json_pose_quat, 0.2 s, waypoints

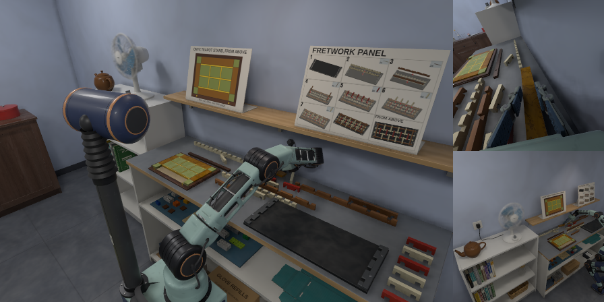R 695 186 34, 6 88 -47, 100 -7 0, 33. Base. Camera -286 -521 694, 63 64 -43, 70 -72 -4
{"arm": {"position": [0.695, 0.186, 0.034], "rotation": [0.353, -0.625, -0.585, -0.377], "gripper": 0.033}, "base": [0.000, 0.000, 0.000]}

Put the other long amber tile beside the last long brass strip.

{"arm": {"position": [0.687, 0.190, 0.054], "rotation": [0.355, -0.623, -0.582, -0.383], "gripper": 0.022}}
